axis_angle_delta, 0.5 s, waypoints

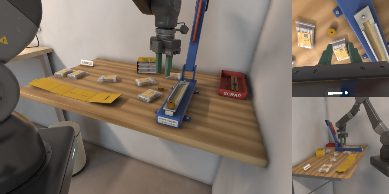R 474 297 95, -1 0 -100, 45 -89 0, 38. Base. Camera 291 -281 309, 18 86 -47, 98 -20 1

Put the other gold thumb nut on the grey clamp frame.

position: 0.6 3.2 -0.1; rotation: 0.01 0.01 1.00 28.6
base: 0.0 0.0 0.0
